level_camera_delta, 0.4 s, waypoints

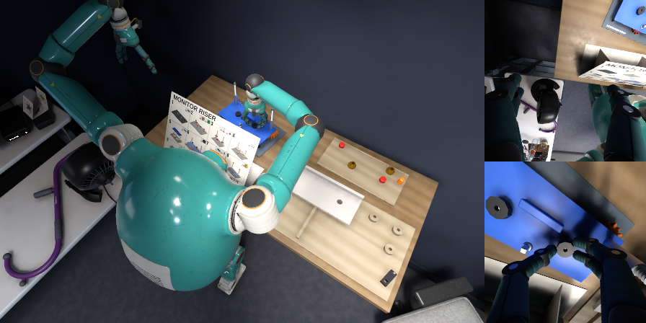R 28 962 810, 1 100 0, 99 -1 -13, 24, tips 0 -21 145, 12 19 146, -12 19 146. L -406 660 854, 0 100 -1, 88 -1 -48, 126, tips 0 75 145, 12 -74 147, -12 -74 147. Base. Camera 1876, -2 84 54, 100 3 0

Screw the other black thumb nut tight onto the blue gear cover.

R500500498499410500497t500502499i500497500m500498500 L500500500
